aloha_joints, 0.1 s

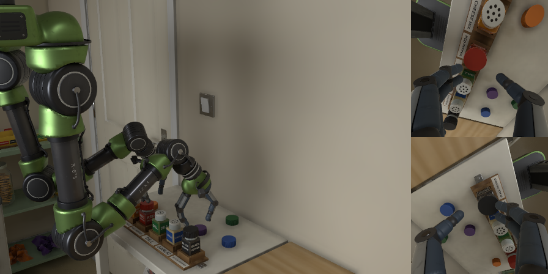R joints -4 -6 128 -15 -85 -160, 456 -223 984, 0 1 -100, -94 35 0, 56, tips 0 -37 145, 12 36 146, -12 35 146. L joints -36 4 118 -31 -94 -138, 453 23 985, 0 0 -100, 96 29 0, 59, tips 0 39 145, 12 -38 147, -12 -37 147. Torso joints 689. Base. Camera -296 -1220 1596, 60 75 -27, 78 -62 -1
[-0.620, 0.072, 2.056, -0.535, -1.645, -2.403, 0.47, 0.000, 0.039, 0.145, 0.012, -0.038, 0.147, -0.012, -0.037, 0.147, -0.068, -0.097, 2.242, -0.262, -1.491, -2.785, 0.44, 0.000, -0.037, 0.145, 0.012, 0.036, 0.146, -0.012, 0.035, 0.146, 0.689, 0.000, 0.000, 0.000]

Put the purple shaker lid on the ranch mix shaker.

[-0.647, 0.232, 1.860, -0.522, -1.603, -2.404, 0.52, 0.000, 0.042, 0.145, 0.012, -0.042, 0.147, -0.012, -0.041, 0.147, -0.013, 0.041, 2.126, -0.279, -1.519, -2.768, 0.46, 0.000, -0.038, 0.145, 0.012, 0.038, 0.146, -0.012, 0.038, 0.146, 0.689, 0.000, 0.000, 0.000]
